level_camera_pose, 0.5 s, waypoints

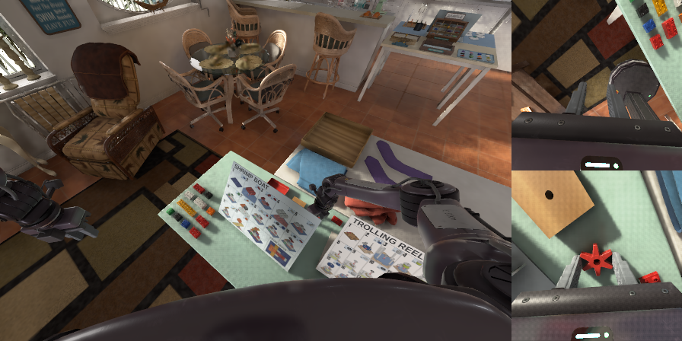R 280 845 368, 0 100 1, 91 0 41, 47. L -506 534 180, -1 100 1, 98 0 19, 31. Base. Camera 860, -1 79 61, 100 1 0
R570711342500600501591500541047 L374634295499600501598500519031 B500500500

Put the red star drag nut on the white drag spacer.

R570699342501600500587499549041 L374634295499600501598501519031
